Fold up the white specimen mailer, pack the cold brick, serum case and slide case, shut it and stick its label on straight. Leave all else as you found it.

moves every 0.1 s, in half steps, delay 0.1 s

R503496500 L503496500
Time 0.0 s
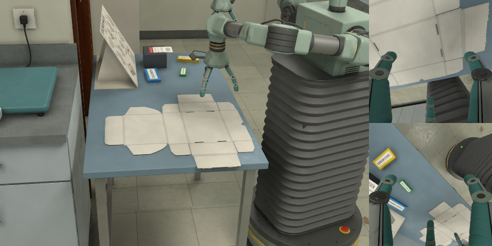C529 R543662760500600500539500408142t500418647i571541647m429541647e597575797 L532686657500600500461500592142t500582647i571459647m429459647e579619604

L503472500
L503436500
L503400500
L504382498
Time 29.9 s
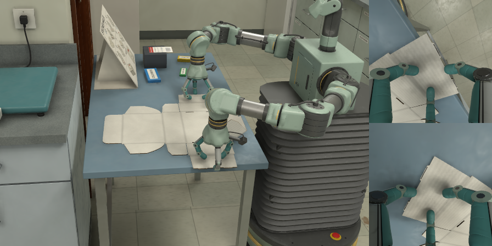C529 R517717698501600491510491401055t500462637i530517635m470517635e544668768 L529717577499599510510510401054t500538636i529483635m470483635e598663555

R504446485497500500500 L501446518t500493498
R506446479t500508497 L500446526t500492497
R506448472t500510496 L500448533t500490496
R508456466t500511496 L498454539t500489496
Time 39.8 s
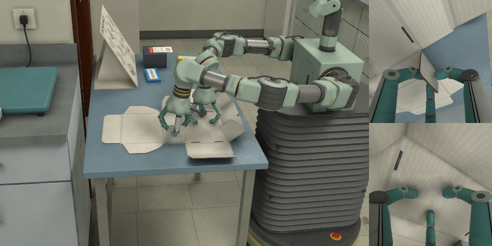C529 R522718647500600500510500401052t500466634i530517634m470517635e543664714 L494708606483598499510500400016t500516633i513492633m486492633e570657584

Lt500496500i495503500m504503500
Ri500500501 Lt500496500i495503500m505503500
Rm500499501 Lt500495500i495503500m505503500
Lt500498500i495503500m505503500
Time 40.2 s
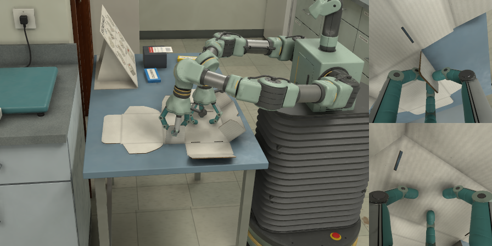C529 R522718647500600500510500401053t500465634i530517634m470517634e543664714 L494708606483598499510500400004t500512633i508495633m492495633e570657584

Rt500501502m501499502 Li499501499m501501499
Ri499501502 Lt500496497i495503495m505503495
Lt500493494i491506491m508505492
R502518501t500501502 Lt500491493i489507489m511507490
Ri499501502 Li489507490
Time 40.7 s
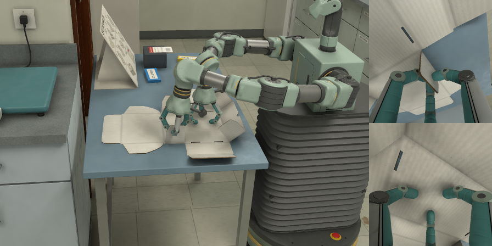C529 R522718647499600500510500401053t500466634i530517634m470518634e543664714 L494708606483599499510500400001t500511632i506496632m494496632e570657584

Rt500501502 Li489507491
Lt500492495
Rt500501502i499501502
L500496500
Rm501498501
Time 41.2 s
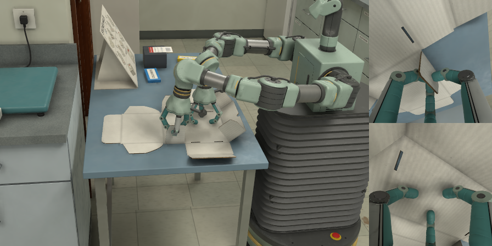C529 R522718647500600500510500401053t500466635i530517635m470518635e543664714 L494708606483599499510500400001t500511632i506496632m494496632e570657584

Rt500501502
L500496500
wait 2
L507490501499500502500
Ri500501502 L517484501
L529478502499500504500
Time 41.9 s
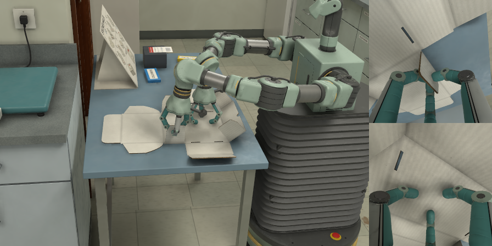C529 R522718647500600500510500401052t500466635i530517635m471517635e543664714 L494708606482598498510500400001t500511632i505496632m494496632e571657583

Rm500498502 L540476503
L549478508499500504500
L557480508499500504500t500491494
L560486511499500504500
